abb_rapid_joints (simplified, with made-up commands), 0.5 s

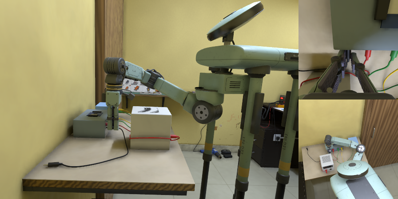R joints 59 108 -73 109 -68 99 -112, 662 -7 51, 1 0 -100, -25 -97 0, 11. Torso joints 591. Base. Camera 747 804 307, -28 -95 -17, -96 27 4
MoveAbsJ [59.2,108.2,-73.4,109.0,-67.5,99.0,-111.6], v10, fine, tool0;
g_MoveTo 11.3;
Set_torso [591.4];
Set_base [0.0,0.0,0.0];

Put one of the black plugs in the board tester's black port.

MoveAbsJ [58.6,108.0,-74.0,107.4,-68.6,98.9,-112.5], v20, fine, tool0;
g_MoveTo 0.0;
Set_base [-0.1,0.0,0.0];
